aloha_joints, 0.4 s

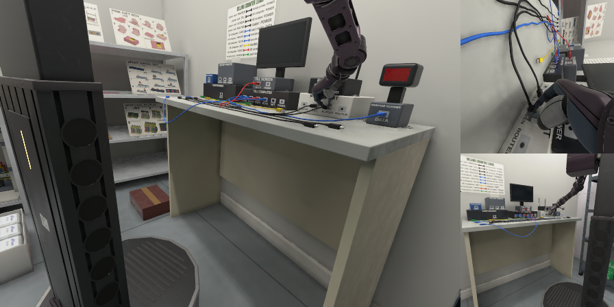R joints 29 59 -52 48 -33 40 31, 498 -460 891, 60 -22 -77, 34 94 -1, 2, tips 16 29 104, 14 50 104, 6 38 53, -8 36 47, -18 35 42. Torso joints 813. Base. Camera -286 -587 939, 80 51 -31, 55 -83 6
[0.508, 1.033, -0.912, 0.833, -0.579, 0.700, 0.535, 0.03, 0.016, 0.029, 0.104, 0.014, 0.050, 0.104, 0.006, 0.038, 0.053, -0.008, 0.036, 0.047, -0.018, 0.035, 0.042, 0.813, 0.000, 0.000, 0.000]

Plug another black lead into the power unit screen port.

[0.508, 1.038, -0.912, 0.843, -0.580, 0.691, 0.539, 0.06, 0.016, 0.028, 0.104, 0.014, 0.051, 0.104, 0.006, 0.038, 0.053, -0.009, 0.036, 0.047, -0.018, 0.035, 0.042, 0.813, 0.000, 0.000, 0.000]
